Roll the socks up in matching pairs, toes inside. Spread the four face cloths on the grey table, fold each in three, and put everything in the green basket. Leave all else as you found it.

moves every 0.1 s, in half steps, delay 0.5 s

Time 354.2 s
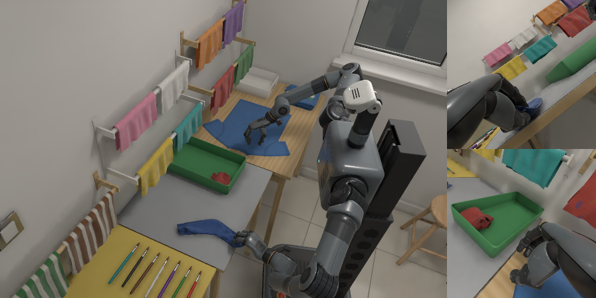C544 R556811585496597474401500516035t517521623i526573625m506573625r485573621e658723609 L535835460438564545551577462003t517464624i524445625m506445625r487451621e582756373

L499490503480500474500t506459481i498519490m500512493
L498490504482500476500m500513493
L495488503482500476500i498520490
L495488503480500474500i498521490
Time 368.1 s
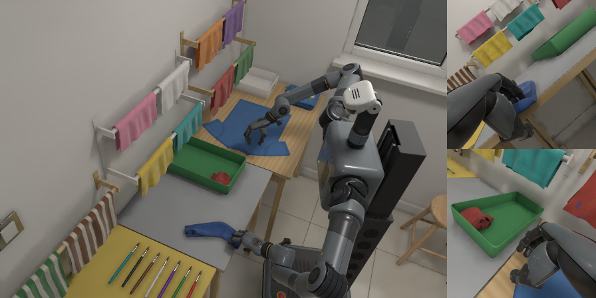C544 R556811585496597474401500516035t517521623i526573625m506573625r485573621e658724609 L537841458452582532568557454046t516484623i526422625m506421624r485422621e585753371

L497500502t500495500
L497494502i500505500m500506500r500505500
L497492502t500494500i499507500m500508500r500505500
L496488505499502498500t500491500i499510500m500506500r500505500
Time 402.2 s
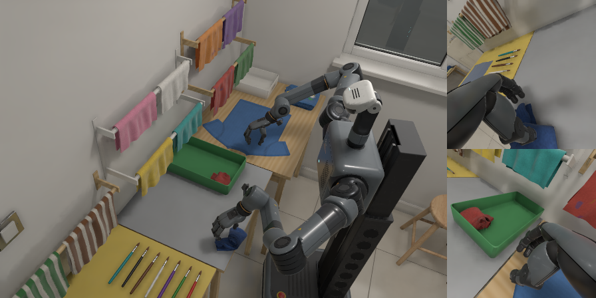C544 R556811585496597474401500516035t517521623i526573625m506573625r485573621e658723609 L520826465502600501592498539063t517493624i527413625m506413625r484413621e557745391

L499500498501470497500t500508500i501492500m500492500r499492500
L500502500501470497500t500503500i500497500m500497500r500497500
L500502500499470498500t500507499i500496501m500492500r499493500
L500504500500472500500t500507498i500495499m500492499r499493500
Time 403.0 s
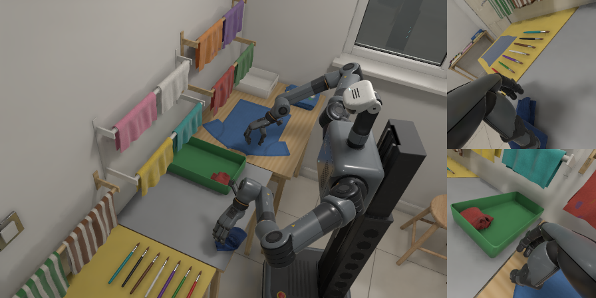C544 R556811585496597474401500516035t517521623i526573625m506573625r485573621e658724609 L520826465503600504564495577087t517505624i528401625m506401625r483401621e553751399

L500534500
L500524500t500497501i500502501m500503500r500502500
L499512498
L499504498t500495502
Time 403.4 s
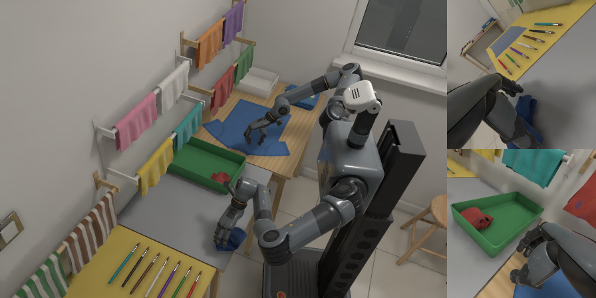C544 R556811585496597474401500516035t517521623i526573625m506573625r485573621e658724609 L519830465503600504556495583096t516512622i529396624m506394624r482394621e552753401

L498500497t500493502i500503501r501506500
L497500495502498499500t500486503i500507502m500503501
L496500493t501475503i499513503m500507501
L495500491t501465500i499519503m500510501
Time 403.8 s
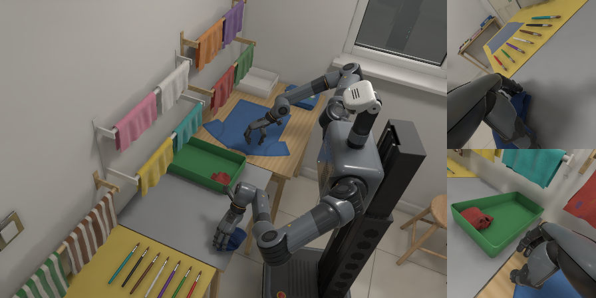C544 R556811585496597474401500516035t517521623i526573625m506573625r485573621e658724609 L519836465503600504556495583096t516511622i529396624m506395624r482396621e552755401

L494500494t501470499i499516502m500509501r500501500
L494500494t501480496i499512500m500507500r500502500
L496500493502498499500t502477489i498522493m500522497r501507500
L497500495t501487492i499515495m500519497r501509500
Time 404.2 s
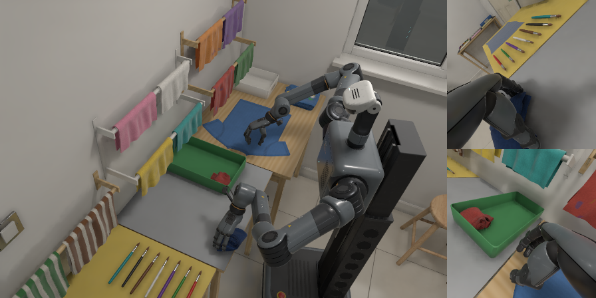C544 R556811585496597474401500516035t517521623i526573625m506573625r485573621e658724609 L519836464504600505555494583079t517497626i528403626m506399625r483402621e552755401

L497500495t500501498i500505497m500511498
L497500495t499516504m500503500r501513500
L497500495502500499500t498529506i501487502m500495502r501509500
L497500495t498530504i502483501m500490502r500501500
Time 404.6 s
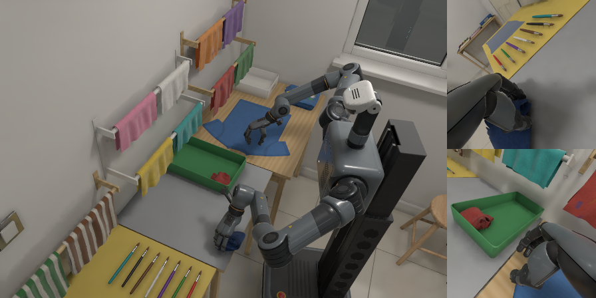C544 R556811585496597474401500516035t517521623i526573625m506573625r485573621e658724609 L517836462504600506554493584029t518464622i526424627m506412625r483404621e553755400

L498498497m500489501
Lt500512500m500493500
hold
hold
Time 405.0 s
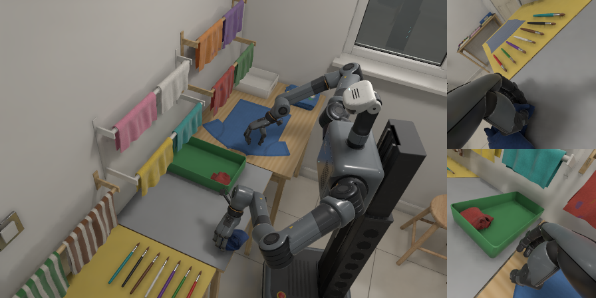C544 R556811585496597474401500516035t517521623i526573625m506573625r485573621e658724609 L517836461504600506554493584023t518466621i526430624m506424623r484416621e554754399

hold
hold
hold
hold
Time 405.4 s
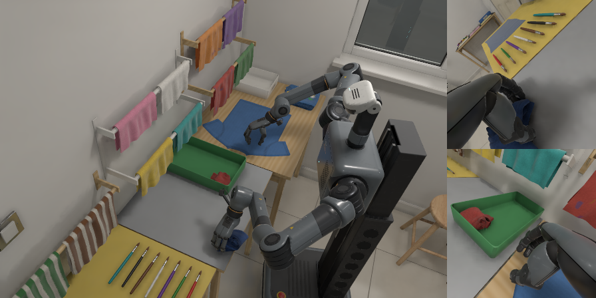C544 R556811585496597474401500516035t517521623i526573625m506573625r485573621e658724609 L516836461504600507554492584062t517492624i527414625m506414625r484414621e554754398

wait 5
L497494499510498494500t500502500i500498500m500498500r500498500
L496488498521498488500
L497486495524498486500t500504500i500496500m500496500r500496500
L498488497523496484500t500502500i500498500m500498500r500498500
L499492498523496484500t500504500i500496500m500496500r500496500
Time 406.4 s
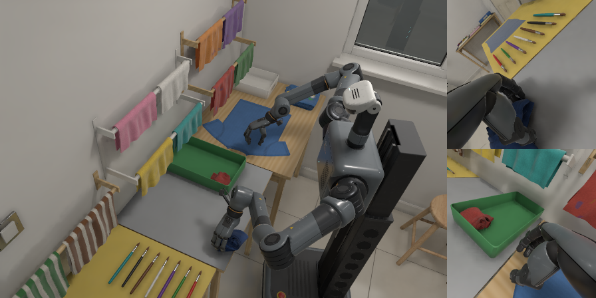C544 R556811585496597474401500516035t517521623i526573625m506573625r485573621e658724609 L517836461505600508554491584063t517493623i527414625m506414625r484414621e554754398

L499494498522500487500t500502500i500498500m500498500
L502496499512510493500t500505500i500495500m500495500r500495500e510484485
L507498500500518500500t500502500i500498500m500498500r500498500
L510500501495522503500t500506500i501494500m500494500r499494500
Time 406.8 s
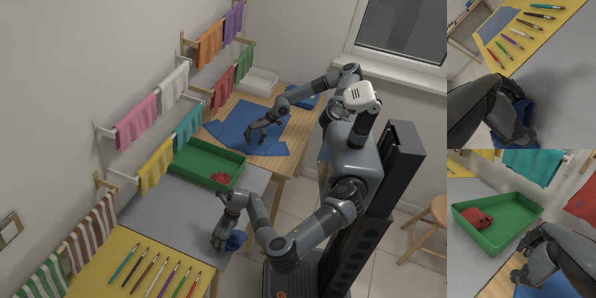C544 R556811585496597474401500516035t517521623i526573625m506573625r485573621e658724609 L516833461514596523550473582069t517496623i527411625m506410625r484411621e557751392

L513500499495522503500t500502500i500498500m500498500r500498500
L512498500496524505500t500506500i501494500m500494500r499494499
L509500499496522505500t500503500i500498500m500497500r500498499
L508504502491514508500i500498500m500497500r500497500
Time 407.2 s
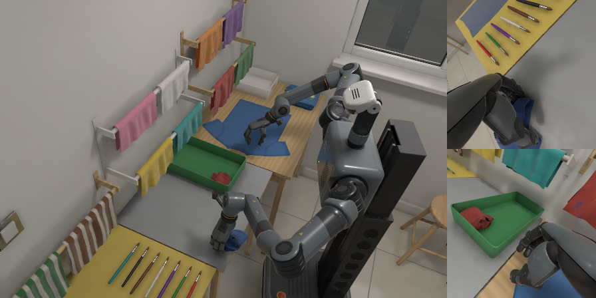C544 R556811585496597474401500516035t517521623i526573625m506573625r485573621e658724609 L517832461521593531554462576077t517500623i528407625m506406625r483406622e560749389

L506506503486504512500i500501500m500500499r500500501
L504508502486500515500t500499500r500500501
L504512502486500515500i500501500m500501500r500502500
L504512502486500515500t500495501i500501500r501506499
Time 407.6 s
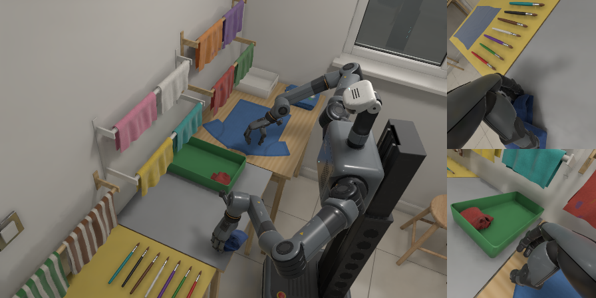C544 R556811585496597474401500516035t517521623i526573625m506573625r485573621e658724609 L520832461523594523567467566088t516505623i528401625m506401625r483402621e561748388

L502508503487500514500t500497500i500502500m500504501r500500499
L500504500t500494501m500502500r500504500
L499502498500500500500t501482501i499509501m500506500r500503500
L498502497503500498500t501469499i499517501m500509499r500505500
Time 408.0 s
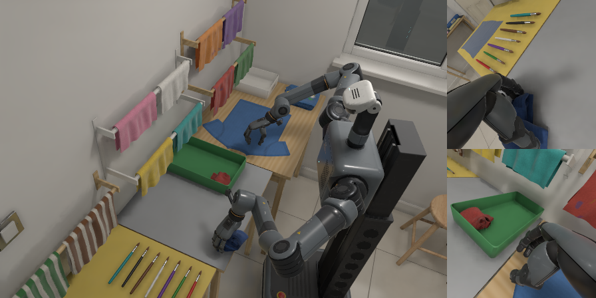C544 R556811585496597474401500516035t517521623i526573625m506573625r485573621e658724609 L520835461512599511572483568086t517505624i528402625m506402624r483402622e558751391

L495500496505500497500t502466497i499519501m500511500r500504500
L494498494504500495500t502473495i499517499m500511500r501506500
L494500494502500496500t502481493i499516497m500514499r501507500
L493500495502500496500t500496498i500507498m500509499
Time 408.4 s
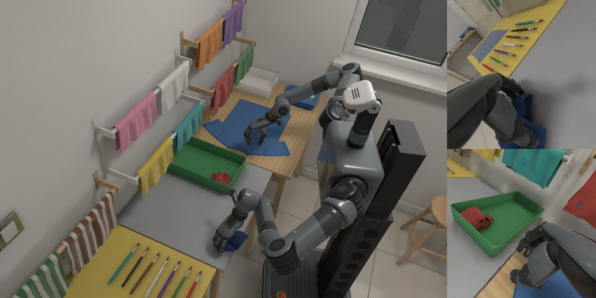C544 R556811585496597474401500516035t517521623i526573625m506573625r485573621e658724609 L520836461508599507572489568076t517498625i528405625m506405625r483406621e557753393

L493500492504498495500t499511502i500500499m500506500r501509500
L492498491t498526505i501489501m500497501r500505500
L491498492503500498500t498518504i500495501m500501501r501509500
L491498492504500495500t499512501i500496500m500499500r500504500
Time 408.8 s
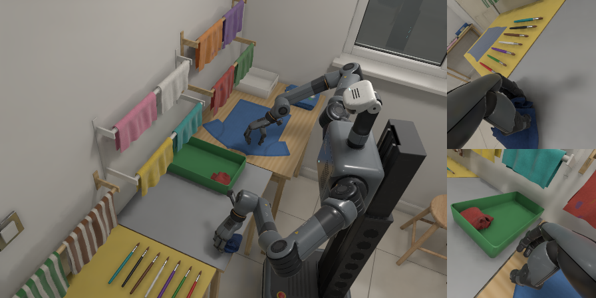C544 R556811585496597474401500516035t517521623i526573625m506573625r485573621e658724609 L519836460511599510572486568023t519462620i526428625m506419624r484413621e558752391

L491498492504500495500m500501500
Lt500502500i500499500
hold
L500500500
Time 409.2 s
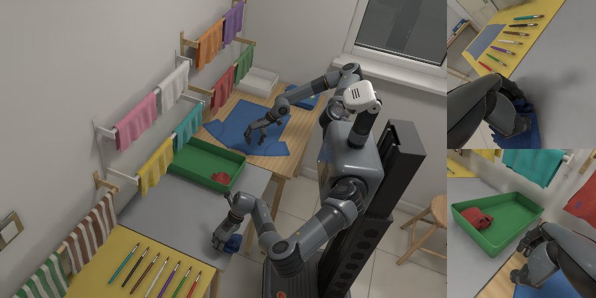C544 R556811585496597474401500516035t517521623i526573625m506573625r485573621e658724609 L517835458513598513571482568040t517479624i526424625m506422625r484420621e559751390

hold
L500498500498502501500t500502500i500498500m500498500r500498500
L503480501494508506500e497484499
L504464502491514512500i500498500m500498500r500497500
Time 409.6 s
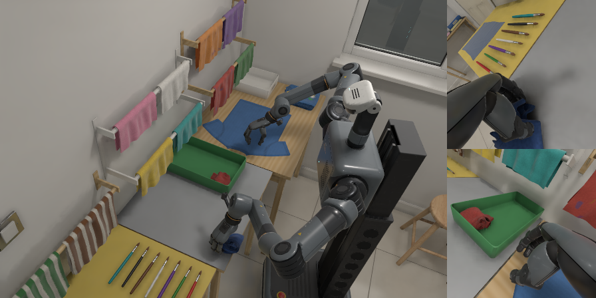C544 R556811585496597474401500516035t517521623i526573625m506573625r485573621e658724609 L516835457515598514571479568044t517483624i526423625m506423624r485423621e560750389

L506462503489516513500t500502500i500498500m500498500
L508470502489518513500t500502500i500498500r500498500
L509480499492522509500
L509488499497526506500t500502500m500499500r500499500
L512494500499528503500t500501500r500499500
L513494499499528503500t500501500i500499500m500499500r500499500
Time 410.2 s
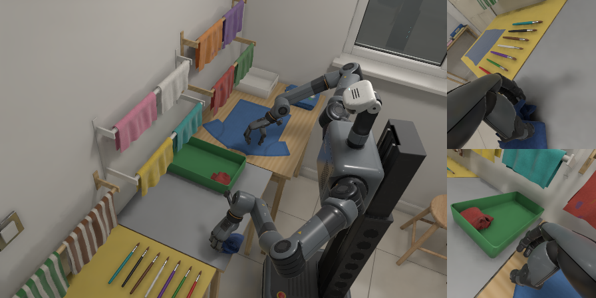C544 R556811585496597474401500516035t517521623i526573625m506573625r485573621e658723609 L517829458509599507578488562048t517485624i526421625m506421624r485421621e560747389

L515494498499528503500
L518496499499530503500t500501500i500499500m500499500r500499500
L520496498499530503500
L521496497499528503500t500501500i500499500m500499500r500499500
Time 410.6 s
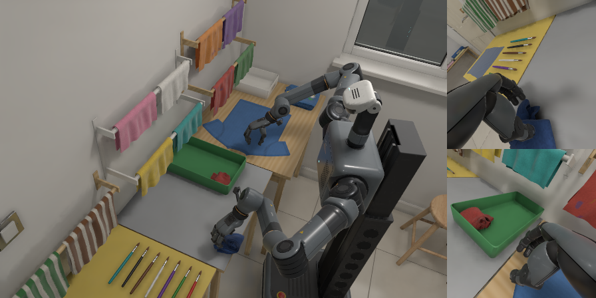C544 R556811585496597474401500516035t517521623i526573625m506573625r485573621e658723609 L518826457504600503587495549051t517487624i527420625m506420624r484420621e562745386

L524498498501528502500e521482481
L526498497501528502500t500501500i500499500m500499500r500499500
L526498497499528503500
L526500497499526503500
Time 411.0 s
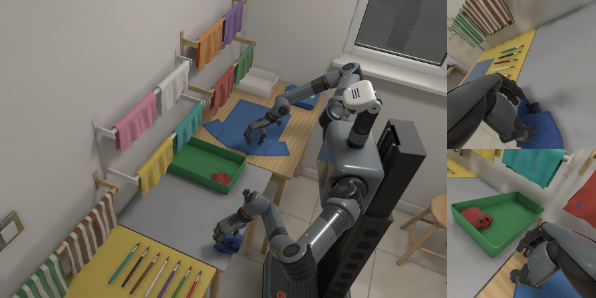C544 R556811585496597474401500516035t517521623i526573625m506573625r485573621e658723609 L522825457502600501597498525052t517488624i527419625m506419624r484419621e567743381

L517500497501516502500
L506500499
hold
hold
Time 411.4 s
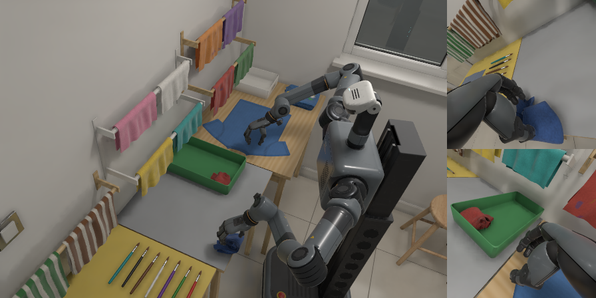C544 R556811585496597474401500516035t517521623i526573625m506573625r485573621e658724609 L527824457501600500600499506054t517488624i527418625m506418624r484418621e573739377

hold
L515510489500504500500
L527520482500508500500t500499500r500501500
L527526482500508500500i500501500m500501500
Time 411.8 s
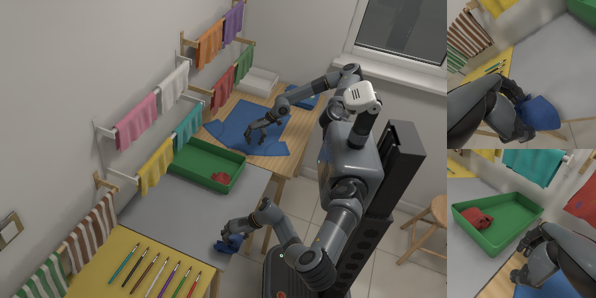C544 R556811585496597474401500516035t517521623i526573625m506573625r485573621e658724609 L530824456500600500600500496054t517489624i527418625m506418624r484418621e575739375

L519526489501508502500
L510530494501506509500
L505532497500502516500t500501500i500499500r500499500
L504532500502500520500i500499500
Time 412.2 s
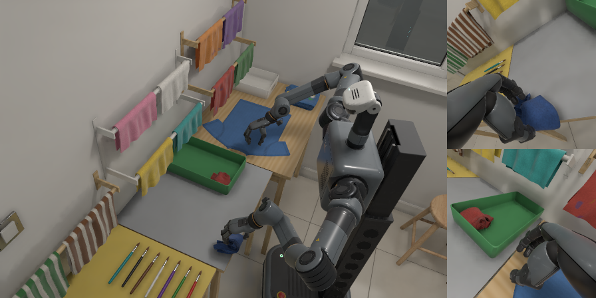C544 R556811585496597474401500516035t517521623i526573625m506573625r485573621e658724609 L533826454500600500600500493054t517488624i527418625m506418624r484418621e578739373

L504528500503500521500
L504524500502500524500m500499500e497534506
L504520500504498528500e497534506
L502520499504498530500
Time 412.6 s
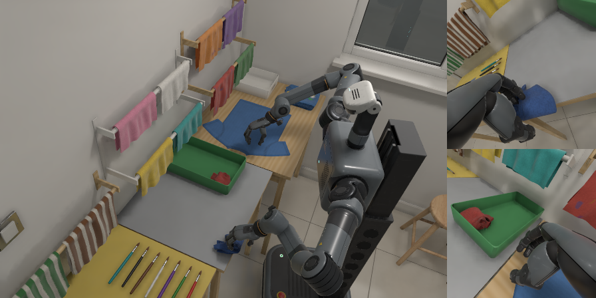C544 R556811585496597474401500516035t517521623i526573625m506573625r485573621e658724609 L535833453493600500599507489053t517488624i527419625m506418624r484418621e580743372

L501520497504500530500i500501500
L501520497504500530500
L500520500504500530500
L499520498503500529500
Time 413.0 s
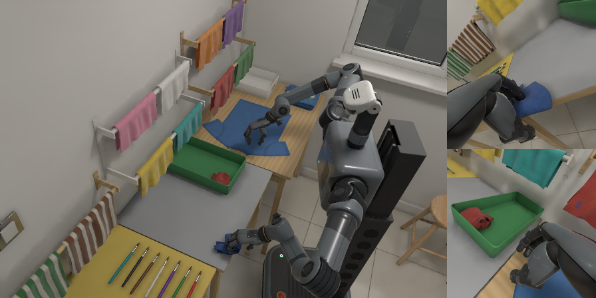C544 R556811585496597474401500516035t517521623i526573625m506573625r485573621e658724609 L536837453474596502596526490055t517489624i527417625m506418624r484418621e580750373

L497518499503500529500i500502501m500501501
L497516499503500529500e491538521
L495516499504498530500i500504501e494540522
L495514499504498530500i500505500e499542522
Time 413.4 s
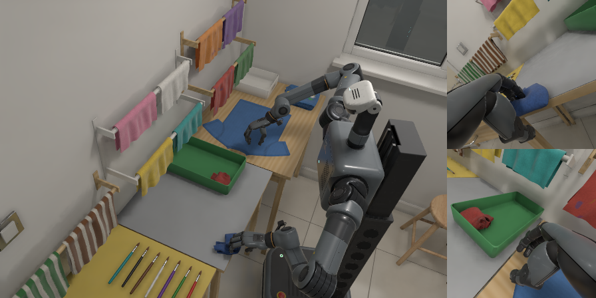C544 R556811585496597474401500516035t517521623i526573625m506573625r485573621e658724609 L535839453454588505588547491055t517489624i527417624m506417624r484418621e580760375

L495512499502500527500t500497500i500502500m500504500r500503500
L495506499500500516500t500495500i500499500m500506500r500505500
L493500500501498506500t500493500i500498500
L493494500t500496500m500506500r500505500
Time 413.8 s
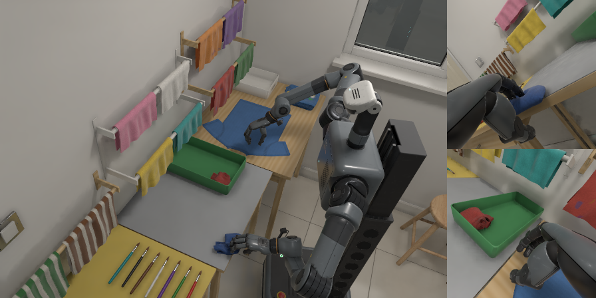C544 R556811585496597474401500516035t517521623i526573625m506573625r485573621e658723609 L535841453434575507574566492056t517489624i527416625m506417625r484418621e580768379

L493490500500500500500t500494500i500499500m500508500r501507500
L491486501t500491500i500498500r501507500
L491484501m500507500
Lt500496499m500506499r500505500
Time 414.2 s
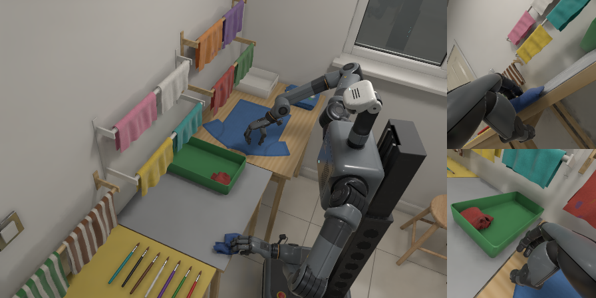C544 R556811585496597474401500516035t517521623i526573625m506573625r485573621e658724609 L534842453422562508562579493050t517485624i527415625m506421625r485421621e580774382

Lt500500499m500502499r500498500
Lt501493498i500505499m500503498r500498500
Lt500500501i500500499m500501500r500502500
Lt500499501i500505500
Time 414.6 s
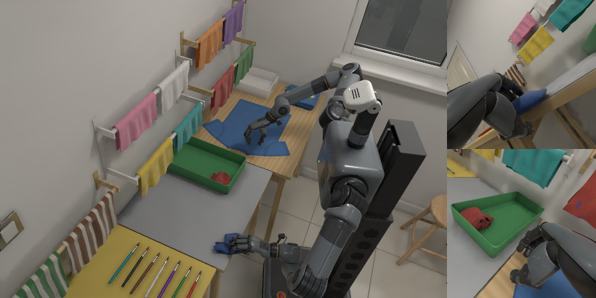C544 R556811585496597474401500516035t517521623i526573625m506573625r485573621e658724609 L532839453422562508561579493041t517478624i527414625m506427625r485428621e579772381

Li499508500
Li499512500m500501500
Li499512500
Lt500496499i500503500m500502500
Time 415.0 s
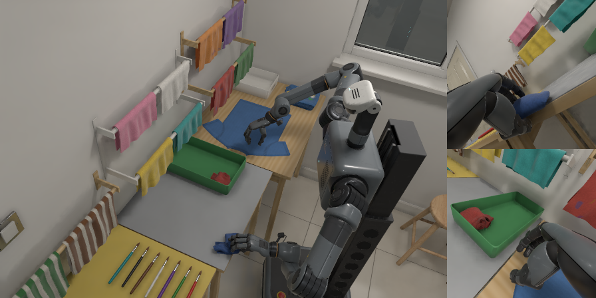C544 R556811585496597474401500516035t517521623i526573625m506573625r485573621e658724609 L532839453422562508562579493033t517473623i527415625m506431624r485428621e579771381

Lt501484496i500506499m500506499r500501500
Lt503474491i499510497m500509497r500502500
Lt502479493i499510498
Lt501491497i500504499m500504499r500503500
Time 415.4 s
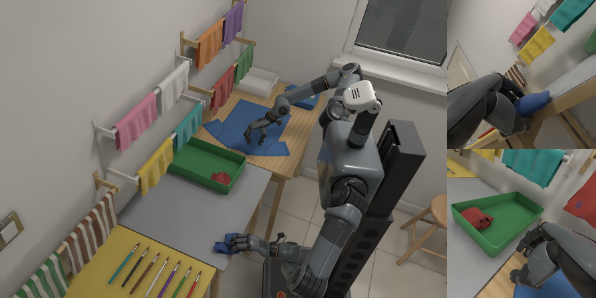C544 R556811585496597474401500516035t517521623i526573625m506573625r485573621e658724609 L532839453422562508562579493030t517474624i526424625m506432625r486432621e579771381

Lt501500500i500500501m500502500
Lt500503501i500498500m500501500
Li500499500m500502500r500501500
Lt500502501
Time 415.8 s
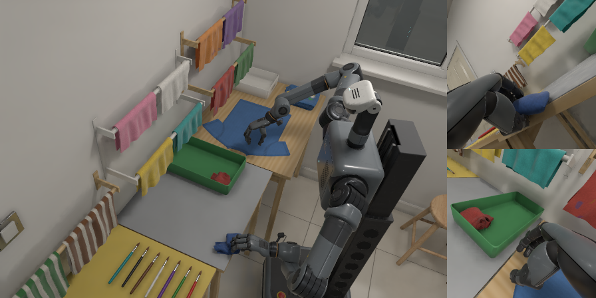C544 R556811585496597474401500516035t517521623i526573625m506573625r485573621e658724609 L532839453422562508562578493011t517462621i526431624m506437624r486434621e579771381

Lt500502501i500499500m500501500
L500500500t500503501
L500496500499500503500t500498500i500501500m500502500
L500488500i500502500
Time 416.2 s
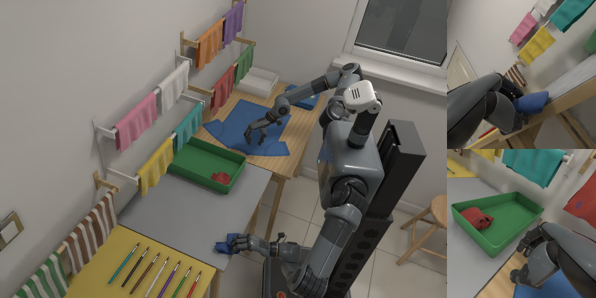C544 R556811585496597474401500516035t517521623i526573625m506573625r485573621e658724609 L532839453422562508561579493016t517465622i526428624m506437624r486436621e579771381

L500484500501500502500t501495499i500503500m500502499
L500484500501500502500t501494499i500503500m500502499r500501500
L500488500t500497499i500502500
L500490500499500498500
L500490500499500494500t500497499i500502499m500503499r500501500
L500492500500500493500t501495499i500503500
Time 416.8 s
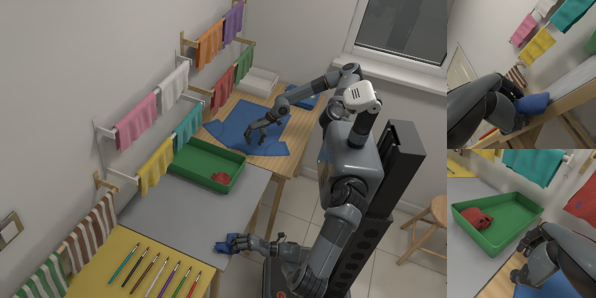C544 R556811585496597474401500516035t517521623i526573625m506573625r485573621e658724609 L532837453421561508561579493016t517465622i526429624m506438625r486436621e579771380

L500496500500500496500t501494498i500503499
Lt501493498i500504499m500503499
Lt501493498m500504499r500501500
Lt501492498i500504499
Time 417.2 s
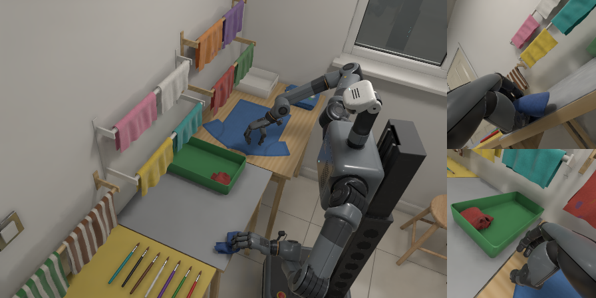C544 R556811585496597474401500516035t517521623i526573625m506573625r485573621e658724609 L532834453422562508561579493014t517464622i526430624m506438624r486437621e580769379

Lt501491497i500505499
Lt501491497
L497498499500500493500t501491497m500505498
L496492500498502480500
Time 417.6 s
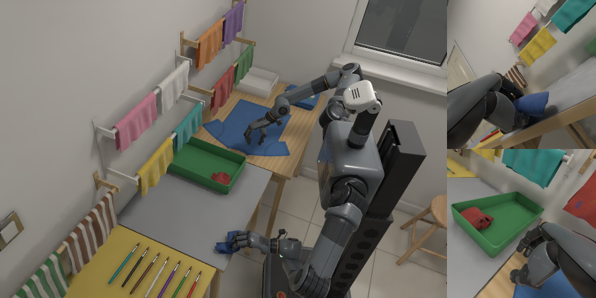C544 R556811585496597474401500516035t517521623i526573625m506573625r485573621e658724609 L532834453423564508563577493010t517462622i526431624m506439624r486439621e580768378

L495484503495504475500e494454485
L494480506497504474500i500505499e496454486
L492474507497502474500e504456484
L492468507497502474500e507454484
L492466507497504474500e505450488
L490464510497504474500t501490497e501448490
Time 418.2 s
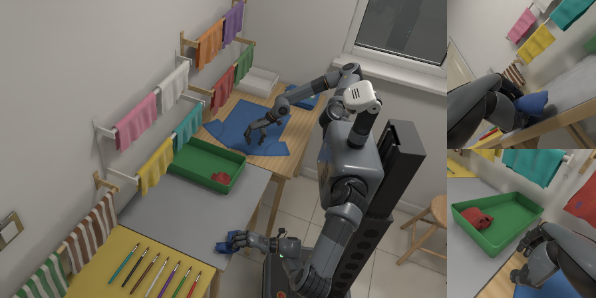C544 R556811585496597474401500516035t517521623i526573625m506573625r485573621e658724609 L531832453431572508572569491010t517462622i525432624m506439624r486439621e579762376

L489464513496504472500
L487464514495502475500m500505499r500501500
L488466511496502477500t501488496i500506499
Re500498500 L491470512497504479500e490458503
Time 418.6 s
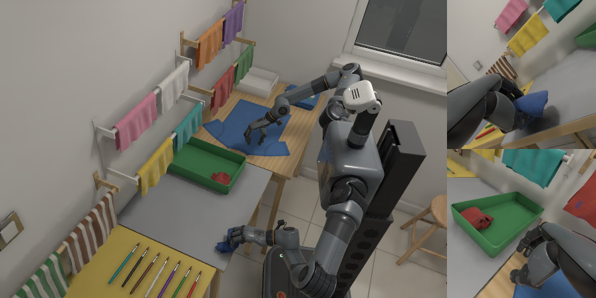C544 R556811585496597474401500516035t517521623i526573625m506573625r485573621e658724609 L530826455447585507584553488010t517462622i525432624m506439624r486439621e580752373

L492474514498504480500t502486495i499507499m500506498r500501500e474438515
L493480520498504485500t501488496e455428531
L494484517498502492500t502484494i499508498m500507498r500501500e449422543
L495486512498502497500t501487495i500506498e458424543
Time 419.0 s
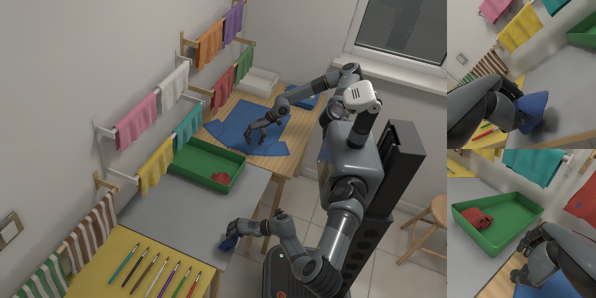C544 R556811585496597474401500516035t517521623i526573625m506573625r485573621e658723609 L528819458465594505592535485009t517462622i525432624m506439624r486439621e580742372

L494484510498502497500t502483494i499508498m500508498r500501500e468432541
L494480522497504495500t502482493i499509498m500508497e464426553
L490472543498506492500t502485495i499507499m500507498e459420572
L487464561498506492500t502484494m500507497r500501500e463430577
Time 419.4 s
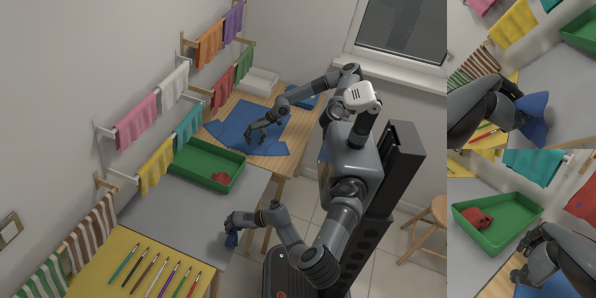C544 R556811585496597474401500516035t517521623i526573625m506573625r485573621e658723609 L527815461476597505595525482009t517462623i525433624m506439624r486440621e572728378

L489460576495506491500t502481492i499509497m500508497e469464557
L489462585495506491500t502477490i499512496m500510496r500501500e468498541
L491466588498506492500t502480492i499510497m500508497e465510543
L491468593499508491500t502477490i499511497m500509496e466500557
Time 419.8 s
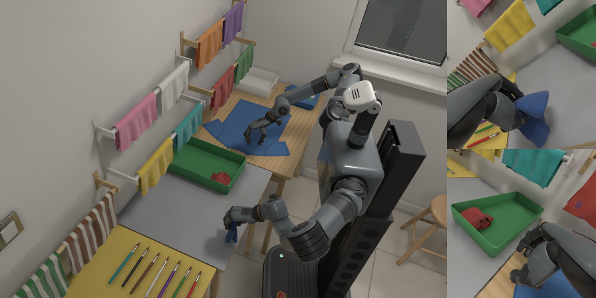C544 R556811585496597475401500516035t517521623i526573625m506573625r485573621e658723609 L526810467480598505596521479008t517462623i525434624m506440625r486441621e564712390

L491472596499508491500t503474488i499512496m500510496e469484574
L491478596498506492500t504471486i499514495m500511495e474478582
L493484592498506492500t504470485i499515495e477484580
L493490587498508492500e481492576
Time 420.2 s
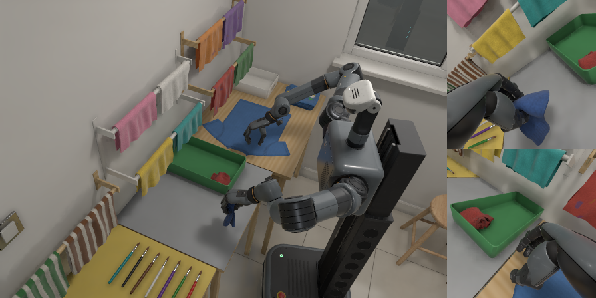C544 R556811585496597474401500516035t517521623i526573625m506573625r485573621e658723609 L523802485486599503596514474008t517462623i525435624m506440625r486442621e556708402

L492496578500506496500e484500572
L492498578501504497500e487506570
L493498580e489508569
L495502579499504498500e492514570
